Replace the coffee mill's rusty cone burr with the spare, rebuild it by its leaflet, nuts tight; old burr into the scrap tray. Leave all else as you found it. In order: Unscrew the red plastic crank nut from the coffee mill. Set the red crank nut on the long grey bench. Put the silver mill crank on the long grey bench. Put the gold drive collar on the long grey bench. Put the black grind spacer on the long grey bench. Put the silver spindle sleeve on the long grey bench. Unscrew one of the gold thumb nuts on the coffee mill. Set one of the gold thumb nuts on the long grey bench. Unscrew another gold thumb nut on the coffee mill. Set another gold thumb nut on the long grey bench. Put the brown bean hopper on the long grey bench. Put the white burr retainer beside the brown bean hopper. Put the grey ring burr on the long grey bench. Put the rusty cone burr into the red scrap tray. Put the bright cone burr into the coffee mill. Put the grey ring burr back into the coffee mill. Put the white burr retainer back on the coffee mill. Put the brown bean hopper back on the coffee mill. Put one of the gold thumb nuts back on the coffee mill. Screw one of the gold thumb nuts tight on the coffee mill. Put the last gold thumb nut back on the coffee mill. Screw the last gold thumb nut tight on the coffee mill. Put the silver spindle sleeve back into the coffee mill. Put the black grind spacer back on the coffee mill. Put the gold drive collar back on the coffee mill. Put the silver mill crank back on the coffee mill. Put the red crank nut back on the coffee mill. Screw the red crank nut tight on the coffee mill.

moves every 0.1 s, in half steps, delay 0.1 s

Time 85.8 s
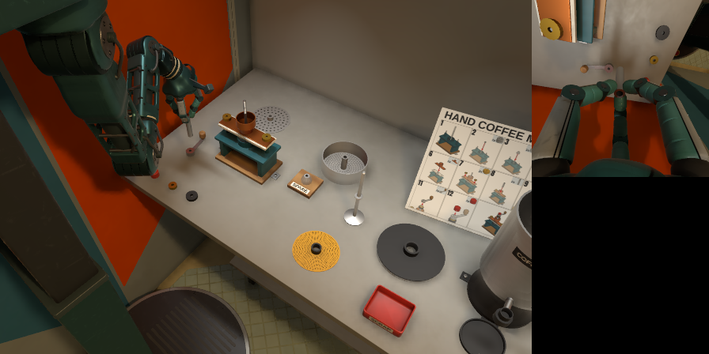C549 R436711487500600499417500444009t500486652i511506652m490506652e424673414

R471592498
R480586499i491493495m509493495
R489572500i491493495m509493495
R496554500i491493495m509493495
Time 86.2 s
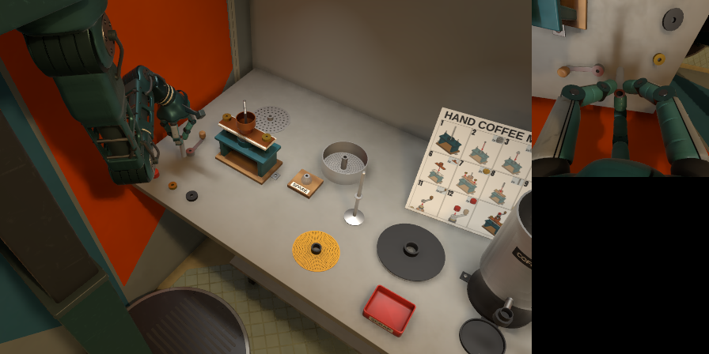C549 R430730486500600499417500444009t500486652i511506652m490506652e423673411

R500540500i491493495m509493494
R502526499i491493495m509493494
Ri491493495m509493494
R500500500i491493495m509493495
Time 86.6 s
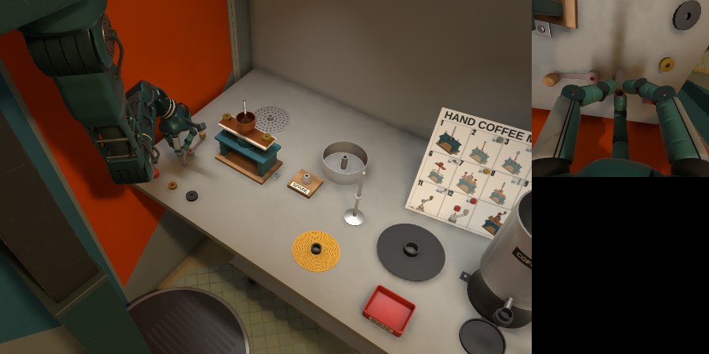C549 R430738486500600500417500444009t500486652i511506652m490506652e423673412

Ri491493495m509493495
Ri491493495m509493495
Rt500504498i495496497m505497497
Rt500499500i499500500m501500500
Ri501500500m499500500
Rt500499500i502501500m499501500
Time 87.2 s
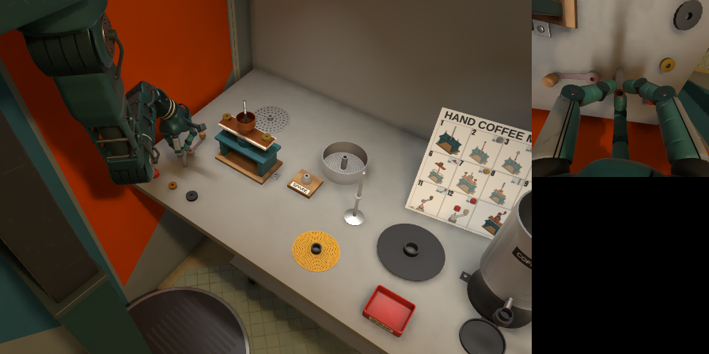C549 R430738486500600500417500444012t500484653i512507653m488507653e423673411

Rt500498500m498501500
Rt500497500i502501500m498501500
Rt500492500i508504500m492505500
Rt500487500i512507500m487507500
Rt500489500i512507500m488507500
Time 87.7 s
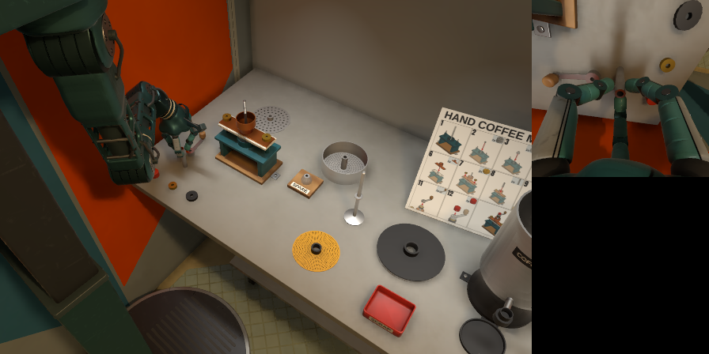C549 R430738486500600500417500444024t500478653i517510652m483510652e423673411

hold
hold
Rt500499500m498501500
R502480499499502498500
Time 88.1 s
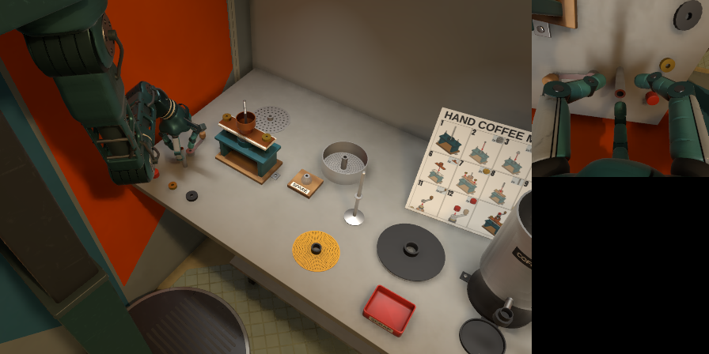C549 R430738486500600500417500444045t500469653i527515652m474515652e423673411

R506444500499508496500
R523422498496514495500
R544416496495516493500
R565422497495516491500
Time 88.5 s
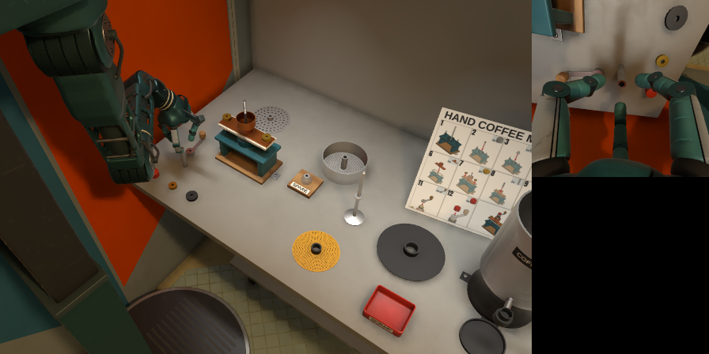C549 R434726486503600498413502451046t500469653i527516652m473516652e423673413

R580434502493516492500
R581448510495520493500
R572462520498526494500
R558476529500532496500
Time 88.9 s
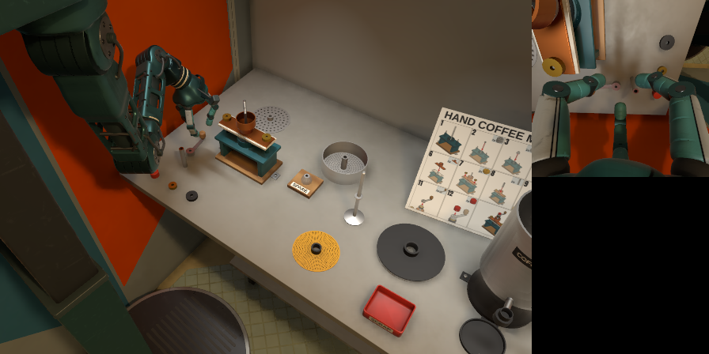C549 R450712487507600495407505463046t500469653i527516652m473516652e426671422

R547484534500536496500
R539492537501536497500
R537498542503536497500
R534512539503532497500
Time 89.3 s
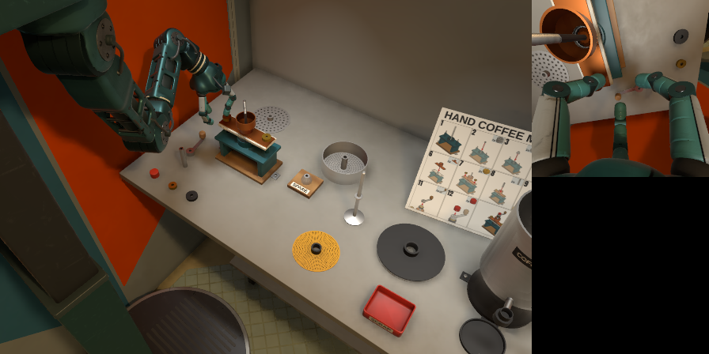C549 R460709495508599493401507489046t500469653i527516652m473516652e430665435

R527528533503526497500
R517540522501516497500
R508544510502508499500
R501534504502502499500
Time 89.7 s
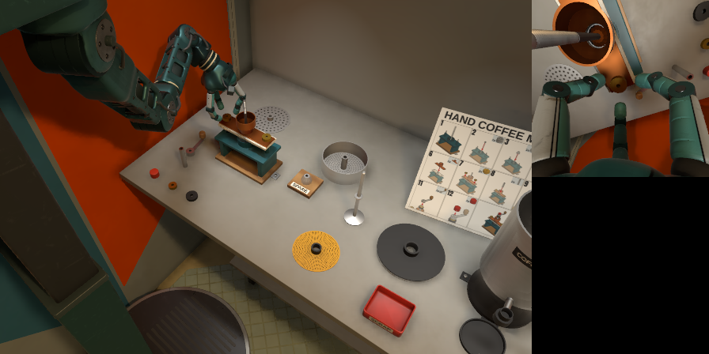C549 R465716501508599493401509506046t500469653i527516652m473516652e432661441

R500516500
hold
hold
Rt500503500i498499500m502499500
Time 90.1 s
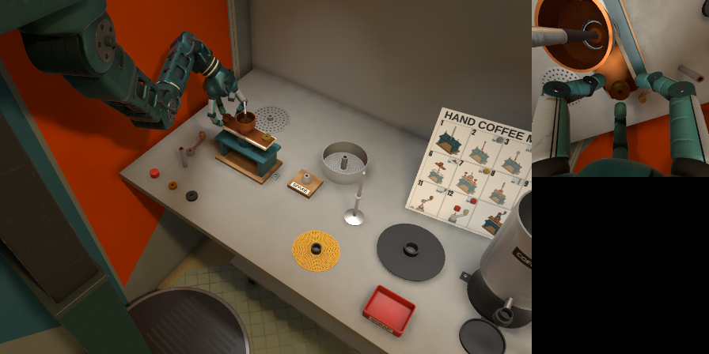C549 R466719502509599494401509507046t500469653i527516652m473516652e432661441

Rt500505500i496498500m504498500
Rt500505500i496498500m504498500
Rt500505500i496498500m504498500
Rt500505500i496498500m504498500
Rt500505500i496498500m504498500
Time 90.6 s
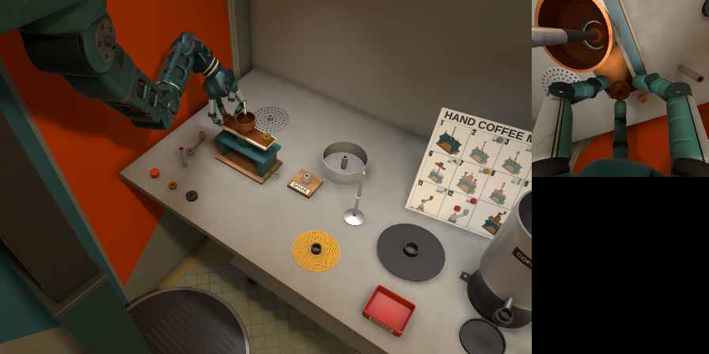C549 R466719502509599494401509507035t500475653i523513652m477513652e432661441

Rt500505500i496498500m504498500
Rt500505500i496498500m504497500
Rt500500499i496498500m504497500
Rt500499499i496498500m504497500
